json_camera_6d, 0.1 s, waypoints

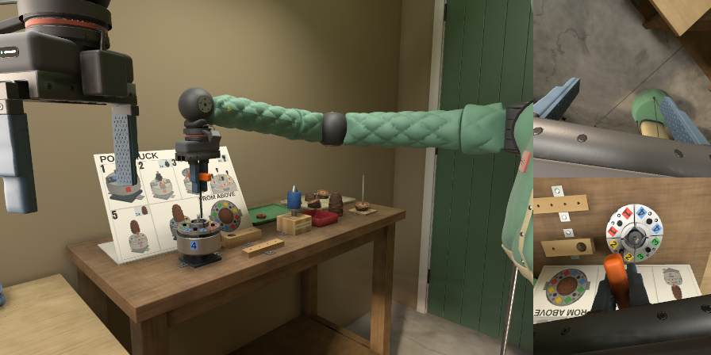R -172 26 929, 1 99 16, -61 13 -78, 15. L -169 6 331, 1 99 16, 30 -15 94, 110. Base. Camera 350, -1 -99 -16
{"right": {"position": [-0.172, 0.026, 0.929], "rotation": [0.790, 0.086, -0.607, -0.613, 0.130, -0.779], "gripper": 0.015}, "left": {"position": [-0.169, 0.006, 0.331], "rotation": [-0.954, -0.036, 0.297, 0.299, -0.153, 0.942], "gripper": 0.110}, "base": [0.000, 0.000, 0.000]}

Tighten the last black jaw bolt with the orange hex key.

{"right": {"position": [-0.172, 0.025, 0.928], "rotation": [0.999, -0.016, 0.047, 0.049, 0.155, -0.987], "gripper": 0.006}, "left": {"position": [-0.168, 0.005, 0.331], "rotation": [-0.954, -0.037, 0.297, 0.299, -0.152, 0.942], "gripper": 0.110}, "base": [0.000, 0.000, 0.000]}
